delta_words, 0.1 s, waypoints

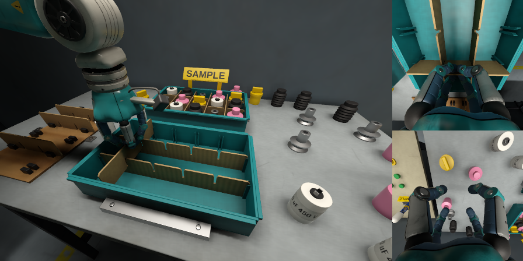R 425 82 127, 0 100 -1, -55 0 84, 56, tips 0 -34 123, 34 0 123, 0 35 123, -34 0 124. L -144 209 238, -2 100 2, 52 3 -85, 1, tips 0 7 122, 7 0 123, 0 -7 122, -7 0 123. Base. Head 14 37. Camera 280, 0 60 80, 100 0 0

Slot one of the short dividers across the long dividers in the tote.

R up 1 near 1 open 1t500500500i500500501m500500500r500500500 L down 18 near 1 close 1t500481487i470502475m500528477r529502477 B501500501 E503500
